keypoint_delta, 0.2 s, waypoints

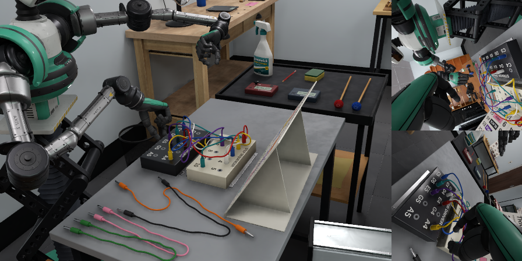R -152 598 1148, 27 94 -20, 57 1 82, 8, tips 14 30 124, 16 64 126, 6 43 74, -10 40 65, -21 39 60. L 26 476 1451, 24 43 -87, 96 1 27, 8, tips 15 -30 124, 15 -63 125, 6 -43 74, -10 -40 66, -22 -39 59. Base. Camera 1550, -3 46 89, 100 7 0

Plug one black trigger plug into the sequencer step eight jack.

R525505443463510523462510512t499500500i500500500m500501500r500501500l501500500 L500500500504500501496500499t500500500i500500501m500500500r500500499l501499499 B500500500
